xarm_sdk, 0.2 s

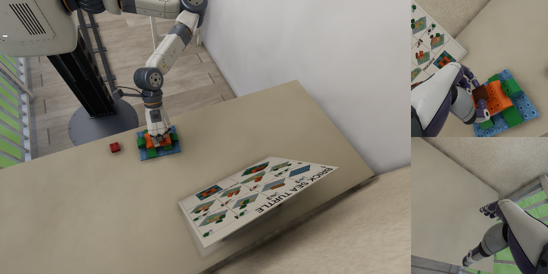R 514 -78 244, 0 0 -100, 100 0 0, 96, tips 15 -12 123, 21 106 124, 4 106 125, -13 107 122, -28 104 102. L 493 337 66, 0 0 -100, -100 0 0, 17, tips 17 -23 107, 17 -65 108, 6 -45 63, -10 -42 57, -22 -42 51. Base. Camera 853 347 738, -42 23 -88, 28 95 11
right.set_servo_cartesian([514.2, -78.2, 244.5, 180.0, -0.1, 90.0])
right.set_gripper_position(850)
right.move_thumb(14.9, -12.0, 123.1)
right.move_index(21.1, 105.6, 124.2)
right.move_middle(3.9, 106.3, 125.3)
right.move_ring(-12.6, 106.7, 121.6)
right.move_little(-28.2, 104.3, 102.2)
left.set_servo_cartesian([492.8, 336.6, 65.9, -179.8, -0.1, -90.0])
left.set_gripper_position(150)
left.move_thumb(16.9, -22.7, 107.1)
left.move_index(17.4, -64.8, 108.3)
left.move_middle(6.4, -44.6, 62.9)
left.move_ring(-9.9, -42.1, 56.6)
left.move_little(-22.0, -41.6, 51.5)
base.move(0.0, 0.0, 0.0)

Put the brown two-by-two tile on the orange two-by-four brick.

right.set_servo_cartesian([514.9, -78.4, 244.1, 180.0, 0.0, 90.0])
left.set_servo_cartesian([485.7, 341.9, 53.9, -180.0, 0.2, -89.0])
left.set_gripper_position(16)
left.move_thumb(16.7, -25.3, 105.4)
left.move_index(18.8, -56.8, 104.6)
left.move_middle(6.4, -44.6, 62.8)
left.move_ring(-10.0, -41.5, 56.7)
left.move_little(-21.3, -40.7, 52.2)
base.move(0.1, 0.0, 0.0)
